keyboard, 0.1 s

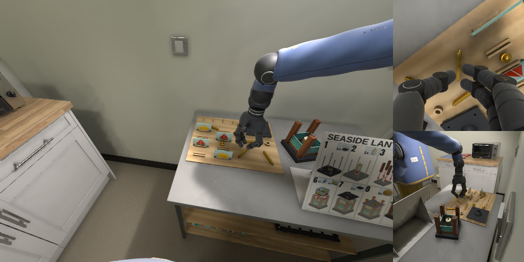R 231 533 489, 1 100 0, -68 1 73, 8, tips 0 -16 177, 15 15 179, -15 14 178. Base. Camera 612, 0 68 74, 100 0 0

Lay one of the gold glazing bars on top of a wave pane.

> f3 x1
